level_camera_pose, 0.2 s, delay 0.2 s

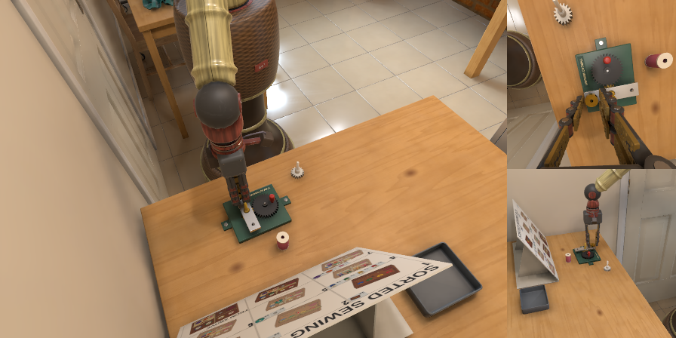R -93 651 431, 1 100 1, 24 0 -97, 30. Camera 714, -7 79 60, 100 9 0
R477663358501600501524500403030

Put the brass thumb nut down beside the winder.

R477663358501600500467501406019
